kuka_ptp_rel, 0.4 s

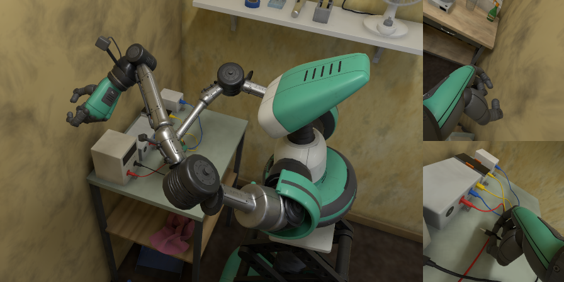R joints 110 10 -117 88 -100 103 -12, 520 -88 835, 19 -8 -98, 2 -100 8, 0, tips 17 36 106, 18 56 108, 6 45 63, -10 43 57, -22 42 51. L joints 142 34 -99 79 -114 107 -11, 625 260 1294, 88 7 -46, 27 -88 39, 14, tips 17 -27 107, 17 -67 108, 6 -44 74, -10 -40 66, -22 -39 60. Torso joints 201. Base. Camera 69 861 1901, 21 -70 -68, -94 -34 6

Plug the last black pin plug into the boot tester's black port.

R: PTP_REL {A1 -1.29, A2 -3.07, A3 -0.33, A4 -9.79, A5 -0.91, A6 -1.12, A7 -5.49}
L: GRIP(14.0)
